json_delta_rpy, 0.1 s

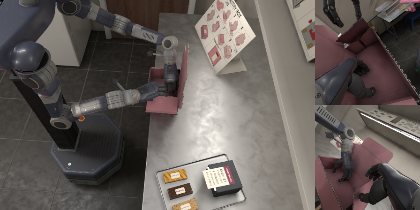R 503 -88 149, 43 30 -85, 72 46 52, 52, tips 15 12 125, 21 79 126, 4 79 125, -12 80 121, -27 82 109. L 550 64 17, 1 1 -100, -13 99 1, 50, tips 15 -14 124, 21 -79 125, 3 -79 125, -12 -80 121, -28 -82 109. Base. Camera 530 -801 1130, -2 56 -83, 100 6 2

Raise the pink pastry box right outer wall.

{"right": {"position": {"x": 1.6, "y": -20.8, "z": 2.6}, "rotation": {"roll": 0.2, "pitch": 0.1, "yaw": 3.5}, "thumb": {"thumb_x": -1.0, "thumb_y": 1.6, "thumb_z": 0.2}}, "left": {"position": {"x": 0.4, "y": 0.0, "z": 0.0}, "grip": 0.51, "index": {"index_x": 0.0, "index_y": -1.7, "index_z": 0.2}}}
